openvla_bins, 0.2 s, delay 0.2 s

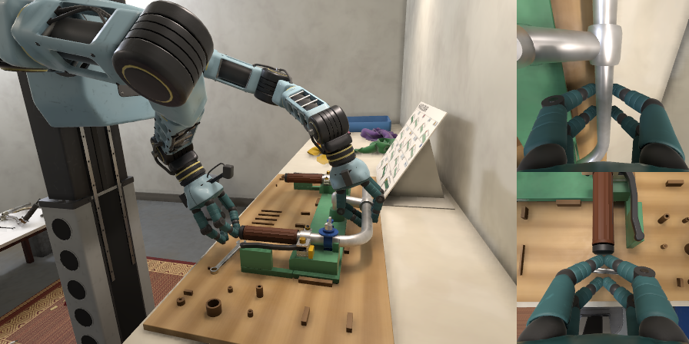R -63 130 683, 53 85 7, -30 26 -92, 0, tips 18 -4 131, 19 8 131, -19 6 132, -19 -6 132. L 240 98 714, 41 90 13, 86 -34 -39, 15, tips 18 16 130, 19 -15 130, -19 -14 130, -19 16 130. Base. Camera 364, -6 -96 -26

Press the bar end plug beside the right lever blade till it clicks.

131 129 127 128 128 128 0 128 128 128 128 128 128 128 128 128 128 128 128 128 128 128 128 128 128 0 128 129 129 128 128 128 128 128 128 128 128 128 128 128 128
